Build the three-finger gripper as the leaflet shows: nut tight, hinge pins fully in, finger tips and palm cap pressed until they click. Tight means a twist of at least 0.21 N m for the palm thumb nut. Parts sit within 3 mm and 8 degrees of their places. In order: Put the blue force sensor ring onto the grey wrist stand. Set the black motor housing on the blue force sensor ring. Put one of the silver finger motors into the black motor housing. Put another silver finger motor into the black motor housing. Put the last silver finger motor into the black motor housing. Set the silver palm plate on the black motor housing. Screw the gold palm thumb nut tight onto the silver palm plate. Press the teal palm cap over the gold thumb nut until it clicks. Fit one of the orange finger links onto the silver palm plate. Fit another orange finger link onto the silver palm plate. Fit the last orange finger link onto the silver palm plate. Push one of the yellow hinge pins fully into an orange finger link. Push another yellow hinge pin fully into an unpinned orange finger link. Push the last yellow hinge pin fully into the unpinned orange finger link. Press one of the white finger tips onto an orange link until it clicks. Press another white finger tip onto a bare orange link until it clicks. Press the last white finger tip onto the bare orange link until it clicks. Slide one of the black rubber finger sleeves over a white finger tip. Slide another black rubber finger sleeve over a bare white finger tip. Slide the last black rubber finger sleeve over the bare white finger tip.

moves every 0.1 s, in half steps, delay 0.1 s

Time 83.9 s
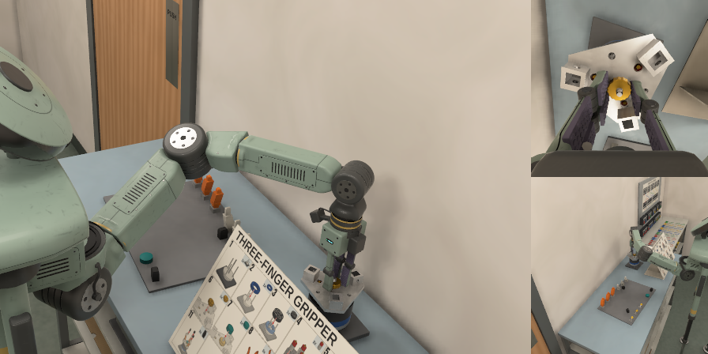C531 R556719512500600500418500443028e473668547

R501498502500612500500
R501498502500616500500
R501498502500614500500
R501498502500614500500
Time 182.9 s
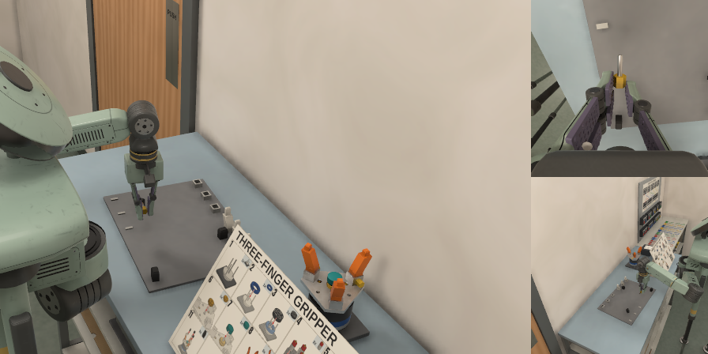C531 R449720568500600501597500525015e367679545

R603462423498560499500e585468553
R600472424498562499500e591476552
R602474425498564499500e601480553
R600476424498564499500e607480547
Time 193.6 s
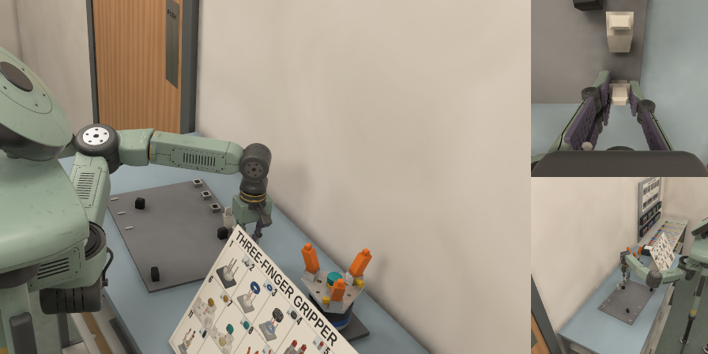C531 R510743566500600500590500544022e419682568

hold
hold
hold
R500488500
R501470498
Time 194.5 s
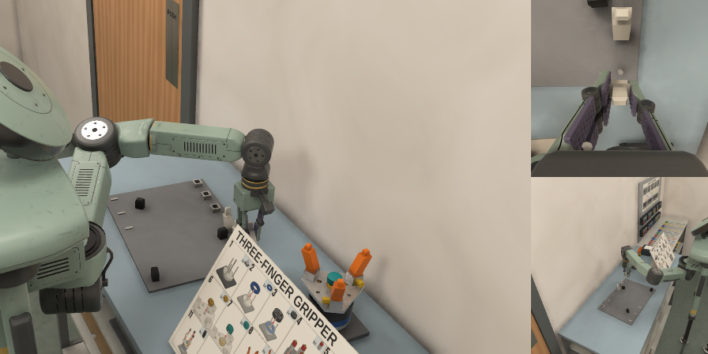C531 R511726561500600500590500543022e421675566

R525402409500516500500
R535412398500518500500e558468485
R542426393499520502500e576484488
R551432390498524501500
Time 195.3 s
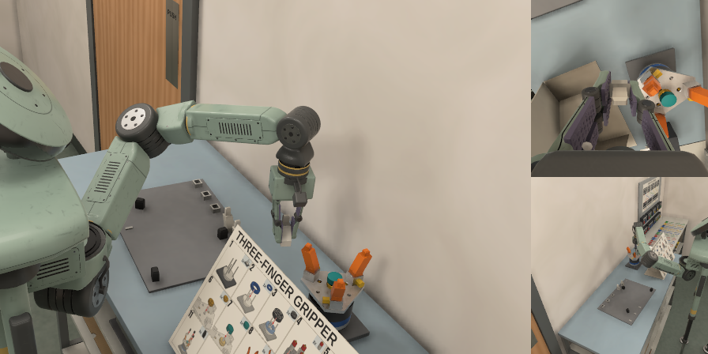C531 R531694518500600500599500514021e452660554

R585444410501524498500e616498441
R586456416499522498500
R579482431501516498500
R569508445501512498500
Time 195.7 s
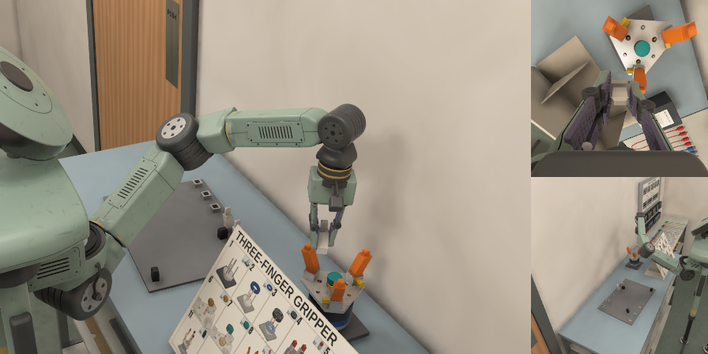C531 R548685501499600499600501498021e475659540

R549536466
R527552485
R509546496
R502532501
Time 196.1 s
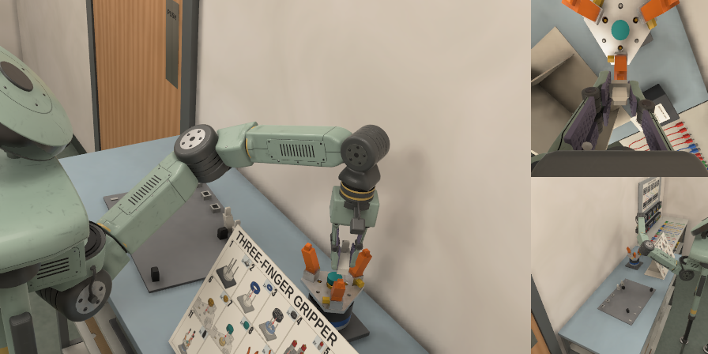C531 R555693496500600500600500496021e481663537

R499516502
hold
hold
hold
R502504501
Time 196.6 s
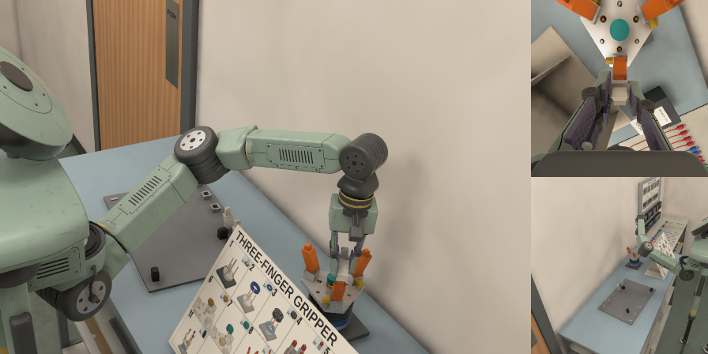C531 R555695496500600500600500496021e480664538

R502510501
R500514500
R500514500
R500514500
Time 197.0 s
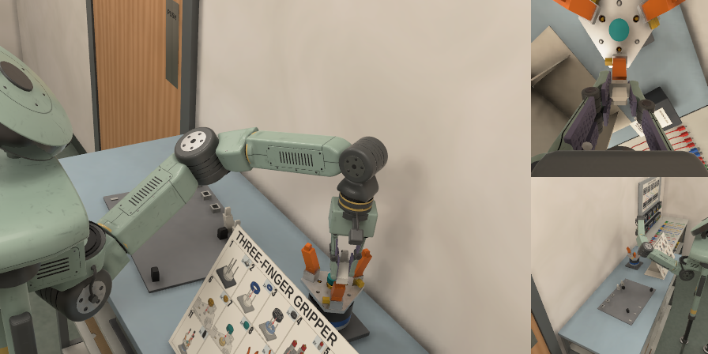C531 R555697496500600500600500496021e481665539

R500518500
R500522500
R500522500
R502520501
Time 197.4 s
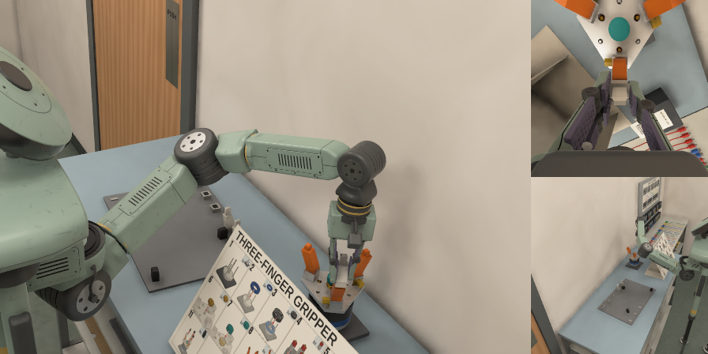C531 R555699496501600499600499496021e480666540

hold
hold
R501508502
R501502502
R502498501
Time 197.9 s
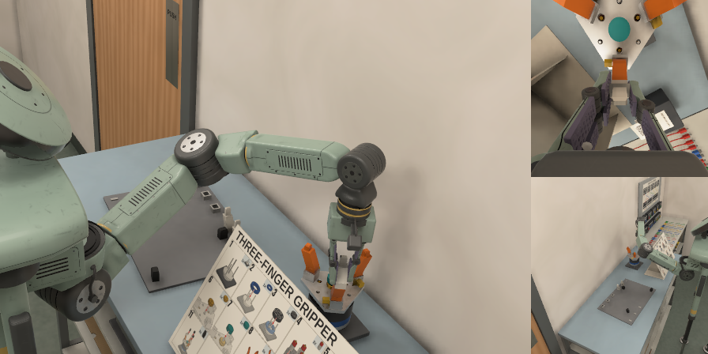C531 R555700496500600500600500496021e481666540

R500494500
hold
hold
hold
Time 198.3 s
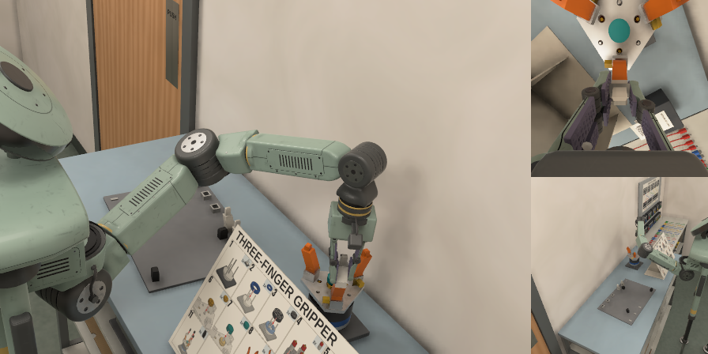C531 R555699496500600500600500496021e480666540

R501496498500500500510
R501496498500500500508
hold
hold
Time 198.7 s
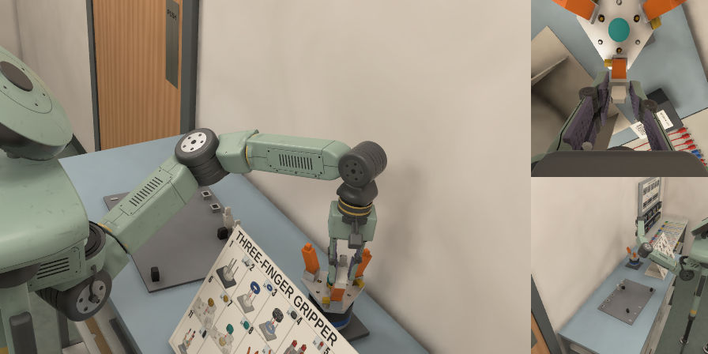C531 R555699496500600500600500496030e481665539

R500496500
R500484500
R498462501
R496440505
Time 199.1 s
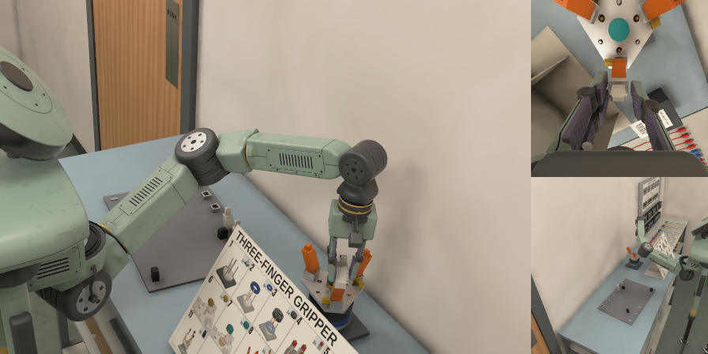C531 R555697496500600500600500496030e481664538

R488436520500488500503
R476452541500468500500
R465476559500452500500
R461498566500442500500
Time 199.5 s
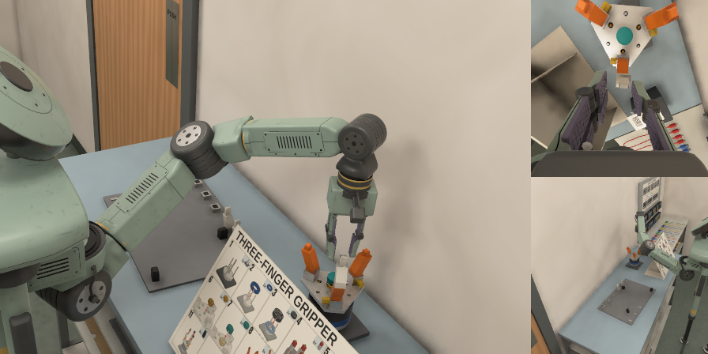C531 R552685502501600500599499511033e475658539

R461512564499438502500
R462516562499436502500e450504538
R464518561499436502500e456516540
R465520559500436500500e455512533
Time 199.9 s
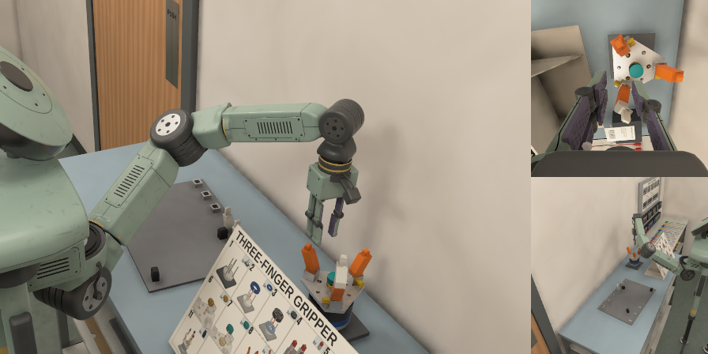C531 R543687515500600500584500554033e464659548

R468520555502436501500
R466518555501436502500
R467516553499436502500e456506525
R468518554500436500500e461520529
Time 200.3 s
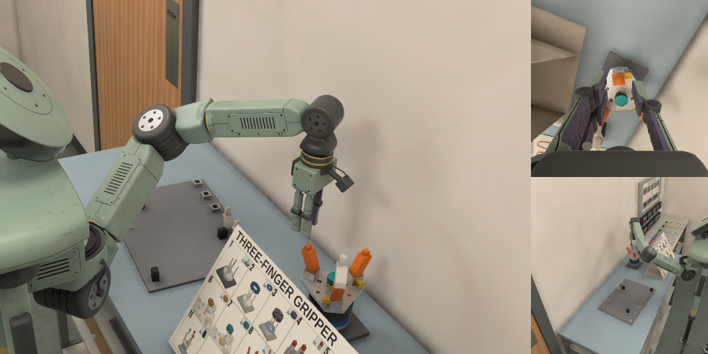C531 R536691527500600500551500586033e453660553

R469518552500436500500e461512522
R469518552500436500500
R469514552500436500500
R469516552500436500500e461508514
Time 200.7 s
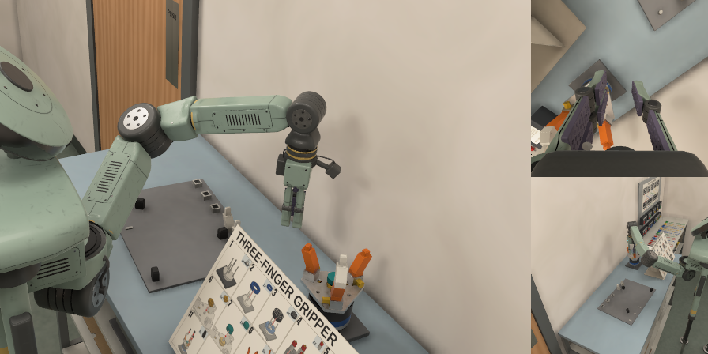C531 R530695538501600500507500600033e444661557

R469516552499434502500e466520518
R470516550499436502500e467514514
R469516552502436501500
R469518552502436501500
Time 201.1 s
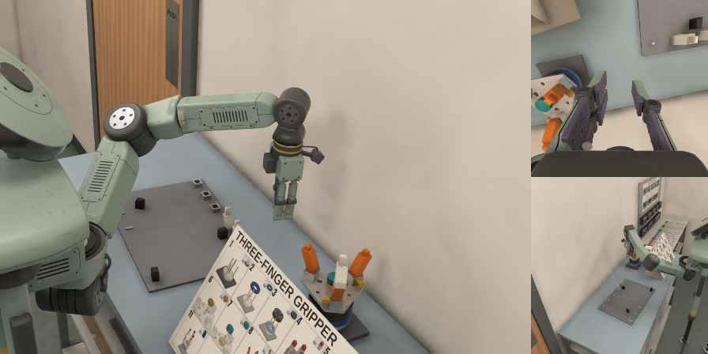C531 R523698548500600500461500592033e436663559

R469518552500436500500e464508509
R469516552500436500500e469520514
R469516552500436500500e468514510
R468518554500436500500
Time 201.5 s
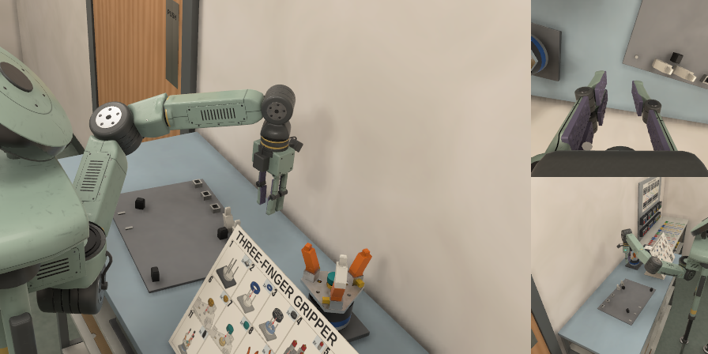C531 R517702559500600500423500564033e429665561

R466518555500436500500
R465518557502436501500
R465518557502436501500
R465518559500438500500e474522511
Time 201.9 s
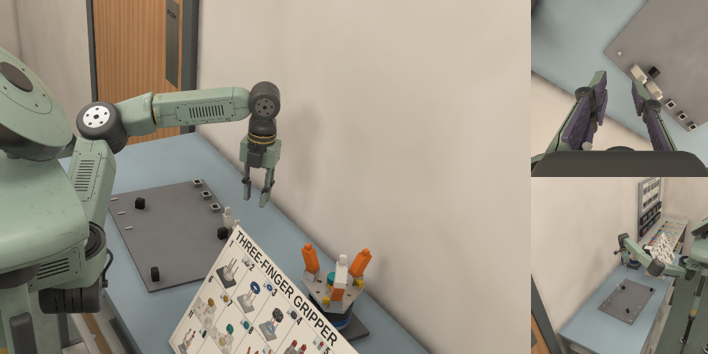C531 R510706571500600500402500522033e421664561

R464522561500438500500e475530514
R461528564500436500500e473520507
R461536564500442500500
R462548562500448500500
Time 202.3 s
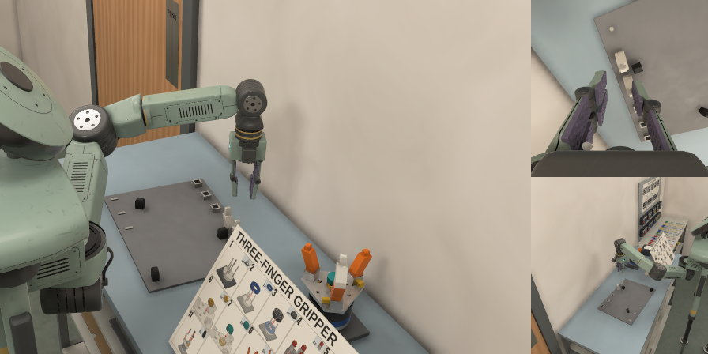C531 R502711584500600500403500477033e416669563

R466560555500462500500
R478560535502482501500
R491548516
R496536505
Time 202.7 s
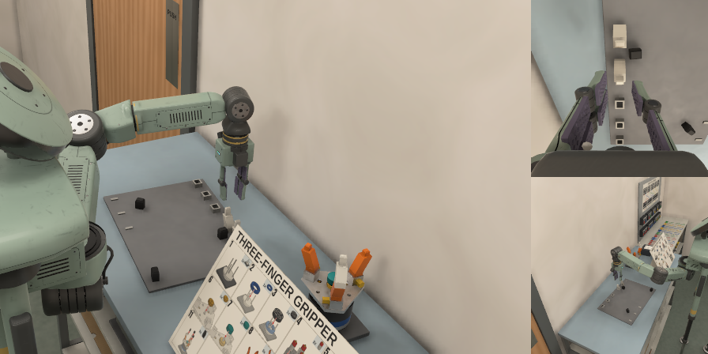C531 R496723594500600500411500455033e411674564

R499520502
hold
hold
hold
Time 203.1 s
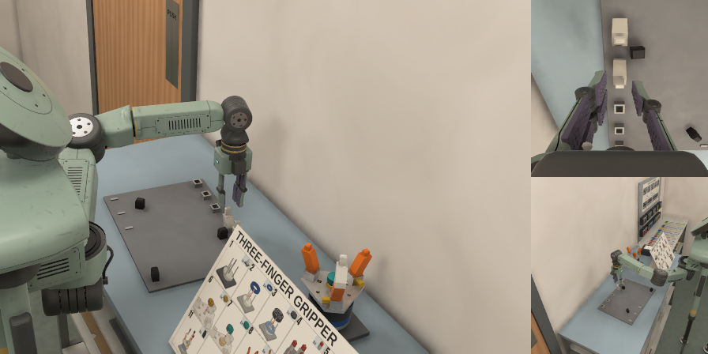C531 R496726594500600500410500456033e411675565

hold
R500510500
R500524500
R500540500
R500550500
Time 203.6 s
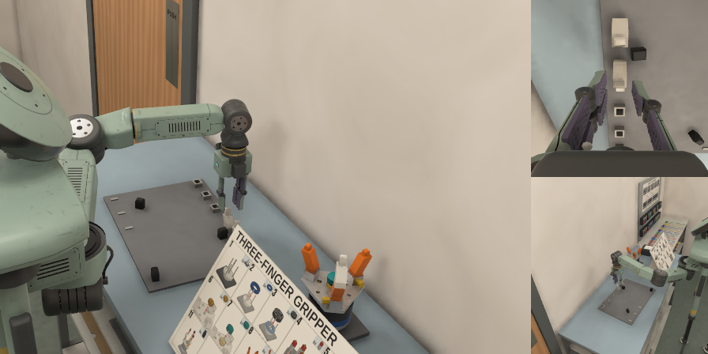C531 R496731594500600500410500456033e411677565

R500552500
R500548500
R500536500
R500524500
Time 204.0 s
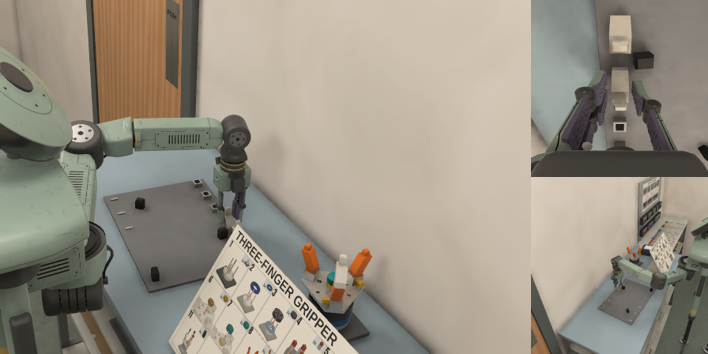C531 R496741594500600500410500456033e410681566

R498512499
hold
R500500500
R502500501500500500478
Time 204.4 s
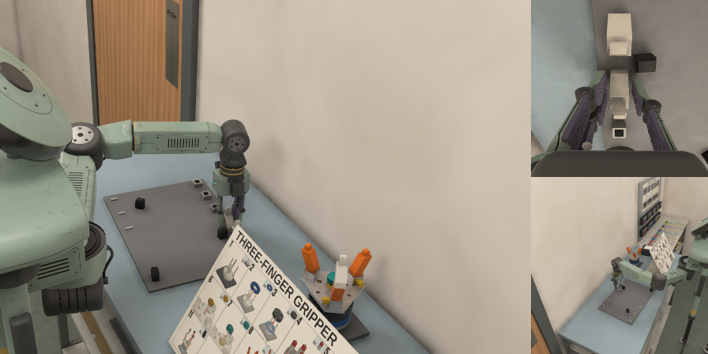C531 R496742594500600500410500456033e410682567

hold
hold
hold
hold
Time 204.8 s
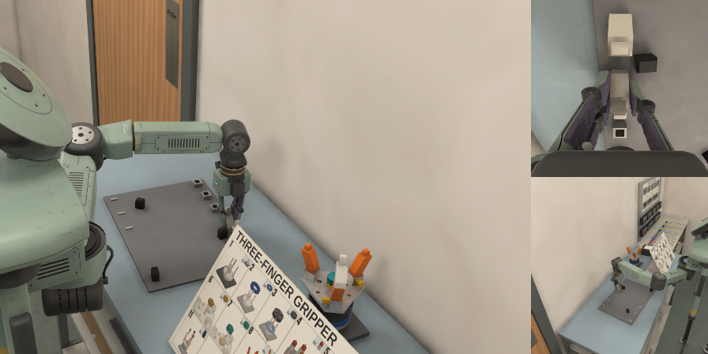C531 R496742594500600500410500456022e410682567

hold
hold
hold
R500488500
R502472499500502500500
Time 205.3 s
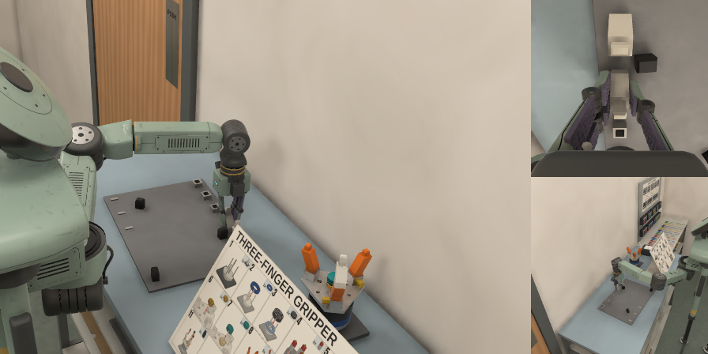C531 R496742594500600500410500456021e410681567

R512444495500508500500
R524424488500520500500
R537422479500538500500
R547432472499554502500
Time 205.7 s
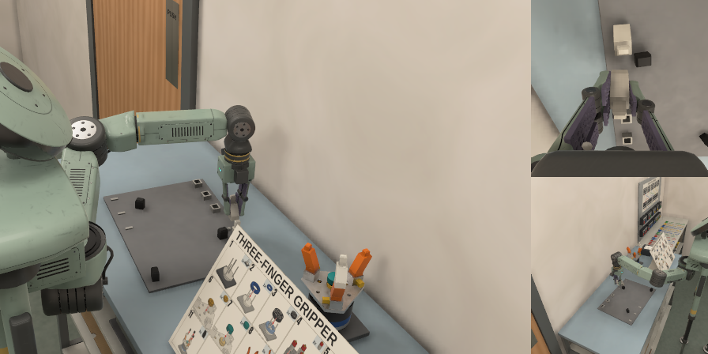C531 R501728592500600500405500470021e414676565

R548448468499562502500
R545458467500564500500
R543466466501566498500
R540472468500566500500
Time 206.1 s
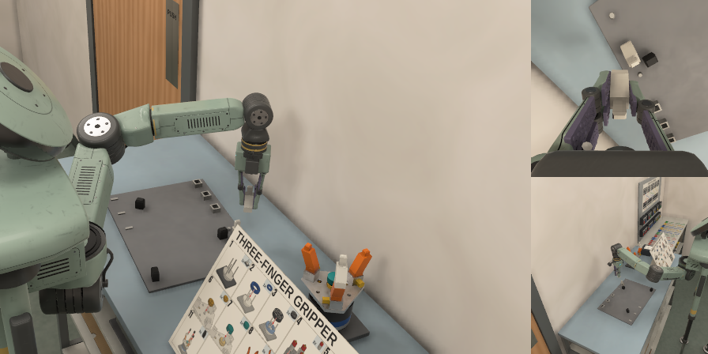C531 R510718585500600500401500515021e423674565

R538476467500566500500
R538480467500566500500
R536482467500566500500
R534484466500566500500
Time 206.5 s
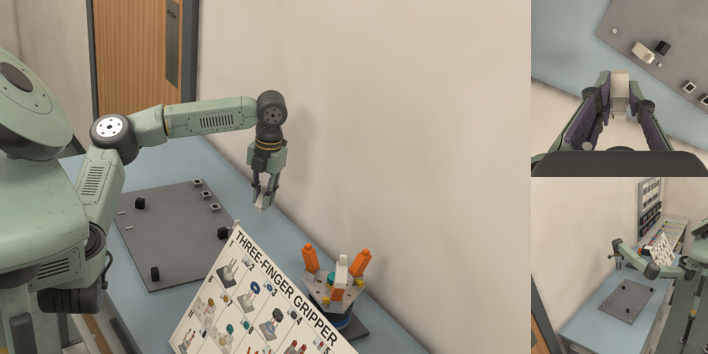C531 R518714578500600500420500560021e431674565

R534484468500566500500
R532484467500566500500
R532484467500566500500
R532486467500566500500
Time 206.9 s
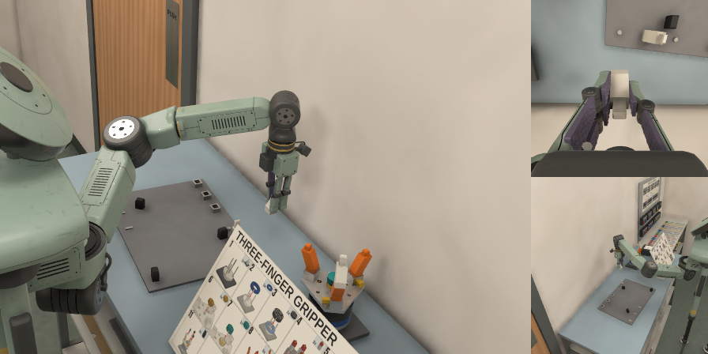C531 R525710571500600501456499590021e438674564

R532486467500566500500
R531486469500566500500
R529486469500566500500
R529486469500568500500
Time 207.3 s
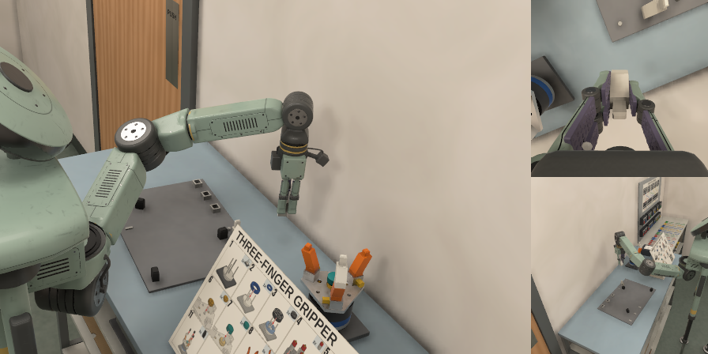C531 R531707564500600500503500600021e446675563

R530486467501568498500
R529486469500564500500
R530484467500566500500
R530484467500566500500e530486483
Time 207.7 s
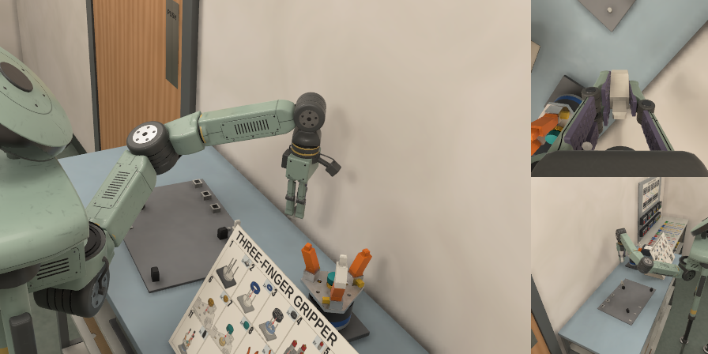C531 R538704558500600500550500587021e453675561

R528486468500566500500e528482483
R528486468500566500500
R530486467501566498500
R530486467501566498500
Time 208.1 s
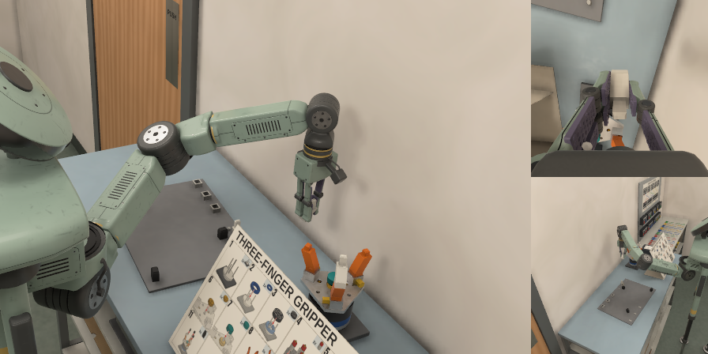C531 R544701551501600500584499554021e459673557

R531484465502566501500
R531484465502566501500
R531484463500566500500
R531484465500566500500
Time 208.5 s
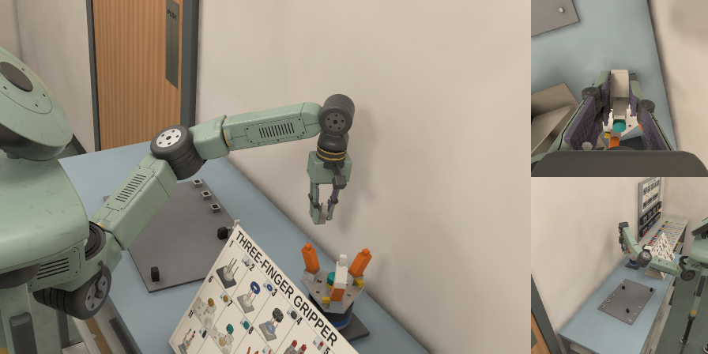C531 R550698543501600500600499508021e467672553

R531484465500566500500
R532484461502566501500
R532484461502566501500
R534482460500566500500
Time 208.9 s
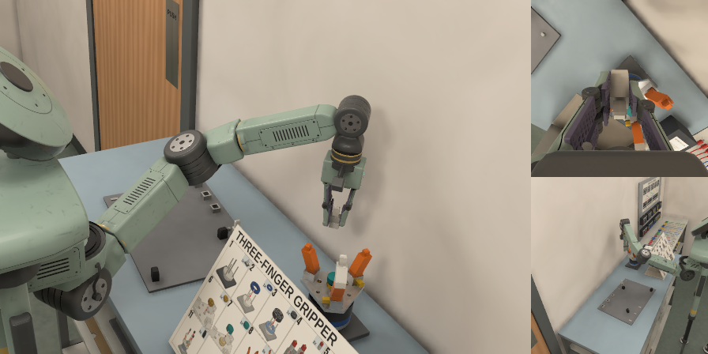C531 R557694535500600501592500460021e476671547

R536482460500564500500
R537482456500566500500
R538484454502564499500
R538486452501560498500
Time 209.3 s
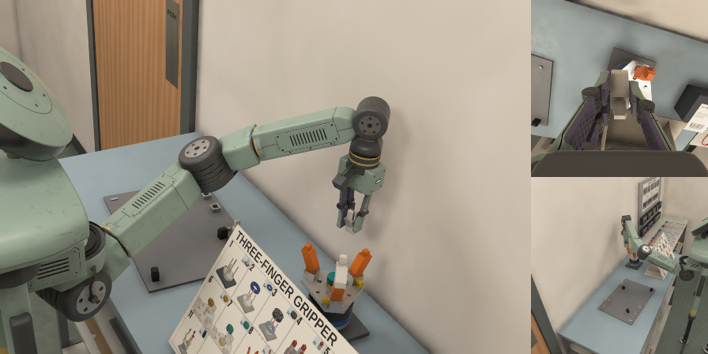C531 R565691526500600500563500423021e485670538

R532502459500542500500e529494464
R525520470500520500500
R514526485
R505524495
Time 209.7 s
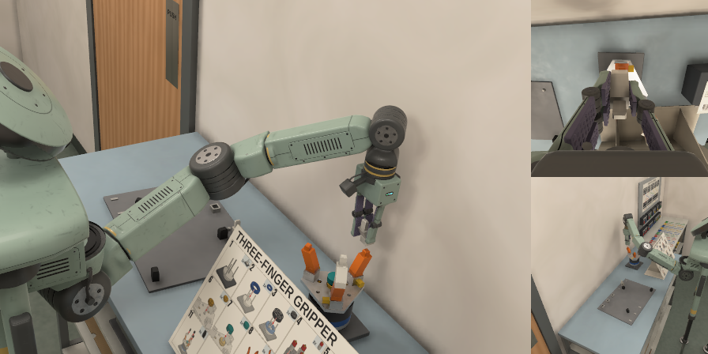C531 R570693520500600501547500412021e489670533

R500512500
hold
hold
hold
R500506500
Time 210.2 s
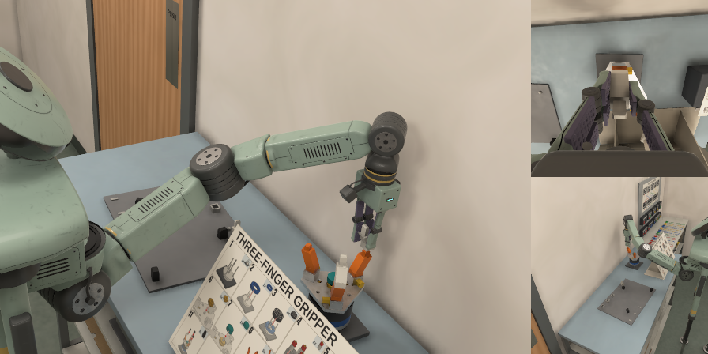C531 R570695520501600500547500412021e489671534

R500510500
R499514502
R499514502
R500516500
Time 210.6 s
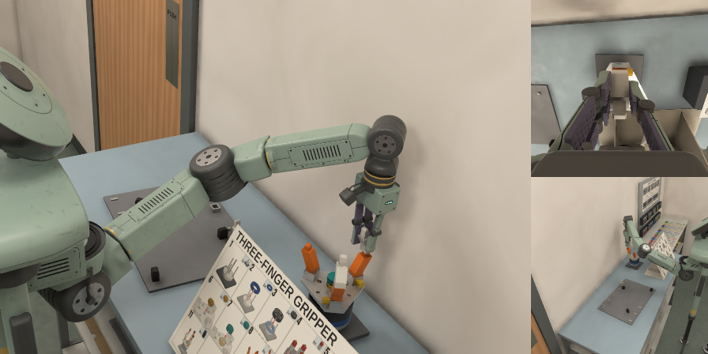C531 R570697520501600500547500412021e489672536

R500518500
R500522500
R500524500
R502522501
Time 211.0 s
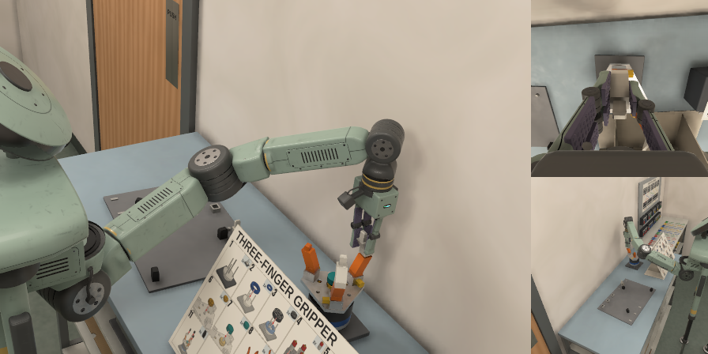C531 R570699520501600501547500412021e488674537

hold
hold
R502508501
R502504501
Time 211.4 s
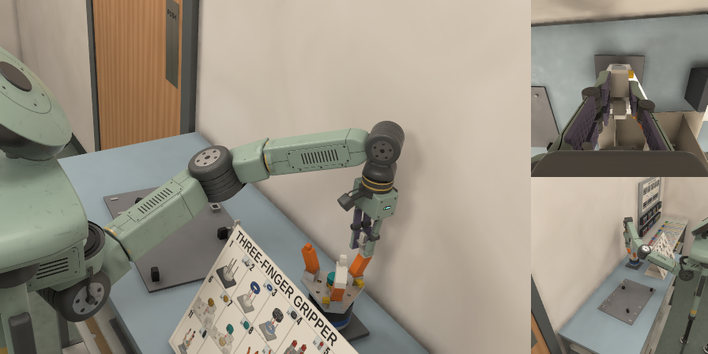C531 R570700520501600500547500412021e488674537

R502498501
R500494500
R500494500
hold
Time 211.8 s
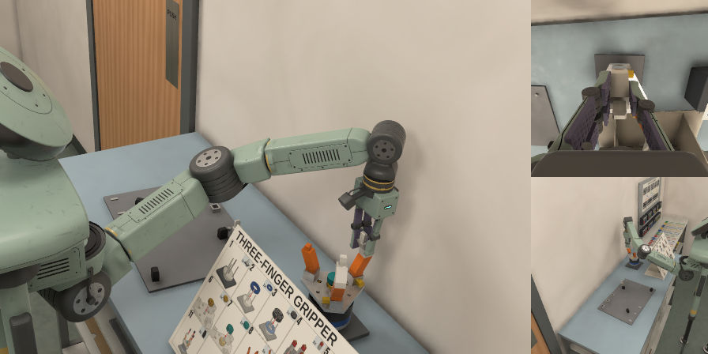C531 R570699520500600500547500412021e488673536

hold
R500496500501502498510
R500496500501502498508
hold
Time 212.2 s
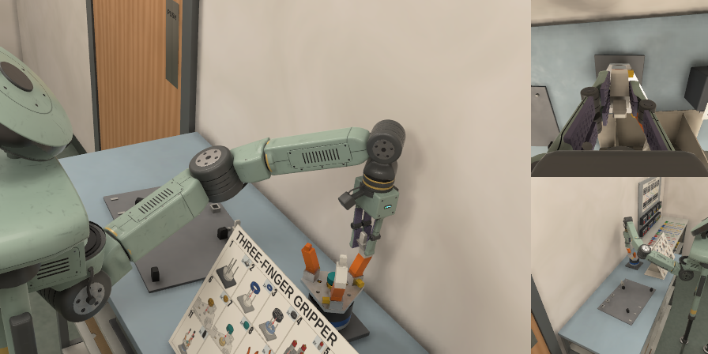C531 R570699520501600500546500411029e488673537

hold
R502494501
R500482500
R498462499
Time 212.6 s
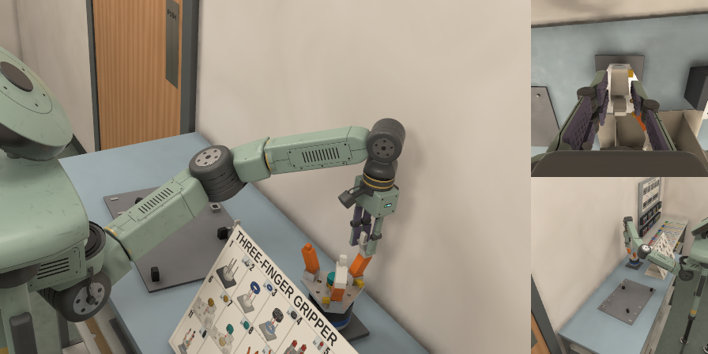C531 R570697520501600500546500411029e488672536

R498436501
R489432509500488500503e495456472
R476446520500468500500e479456492
R466468532500450500500e467470516
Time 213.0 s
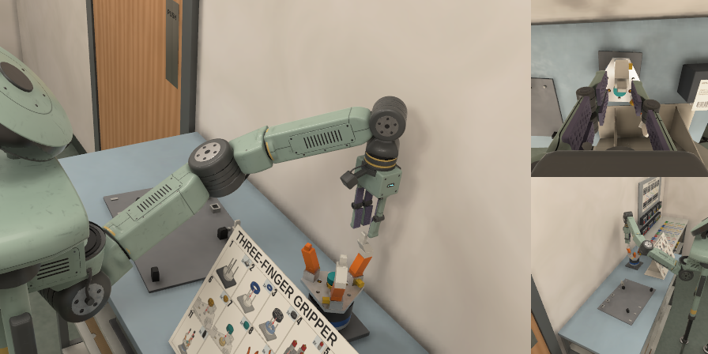C531 R568685522501600500555500417032e487664531

R463486535500440500500e462484531
R463500535500434500500e461492537
R466508532500436500500
R467512530498434499500
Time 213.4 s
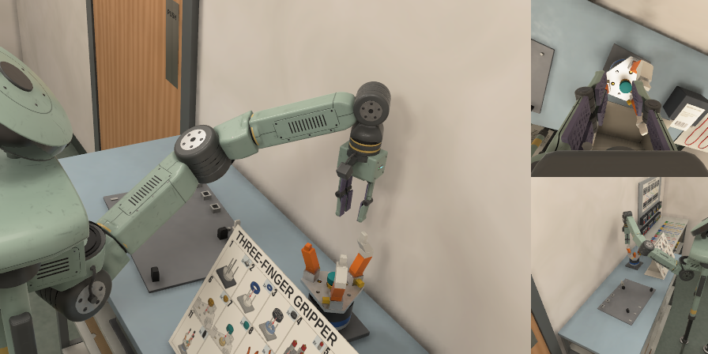C531 R560683529501600501587500450032e479662539

R468514526498436501500
R467516528498434501500
R470516527500436500500
R472516527500436500500
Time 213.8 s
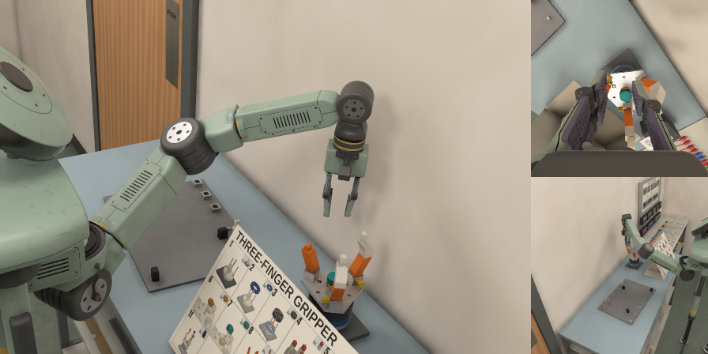C531 R553687535501600501600499495032e470662545

R472516527498436499500
R472518527498434499500
R470516525499436502500
R473514524499434502500
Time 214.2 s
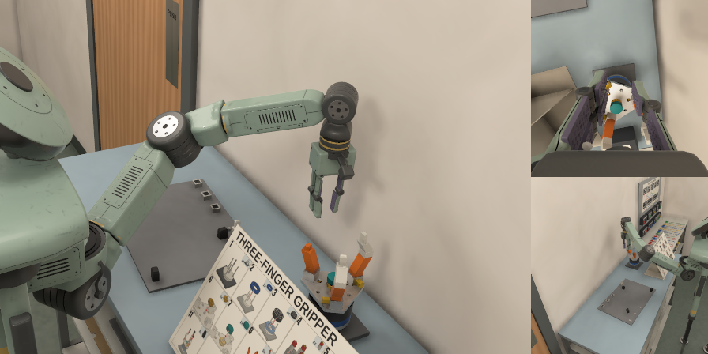C531 R547690540501600500591499541032e463661549

R473514524500436500500
R472516525500434500500e467508520
R472516525500436500500e471512521
R472516525498434499500
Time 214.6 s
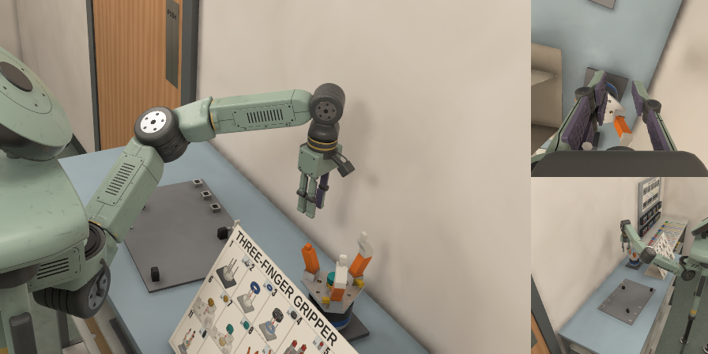C531 R541693545501600501562499578032e456662553

R472514525498434499500
R473514524500436500500e472504513
R475514524500436500500e475514516
R475516524500436500500e472508513
